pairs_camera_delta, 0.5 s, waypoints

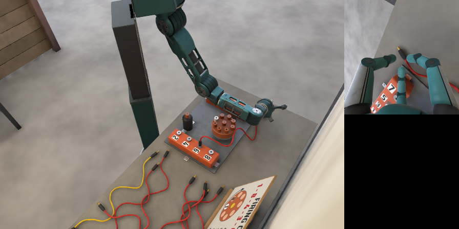R 498 -8 1398, 40 19 90, -48 87 3, 29, tips 0 -23 152, 20 11 152, -19 11 152. Base. Camera 1180, -8 -64 -77

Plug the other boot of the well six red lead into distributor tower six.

position x=+10 y=+1 z=+36 rotation rx=+0.6 ry=+0.8 rz=-0.2 grip=+2 thumb thumb_x=+0 thumb_y=+0 thumb_z=+1 index index_x=+1 index_y=+1 index_z=+1 middle middle_x=-1 middle_y=+1 middle_z=+1 | base forward=+0 left=+0 turn_left=+0.0
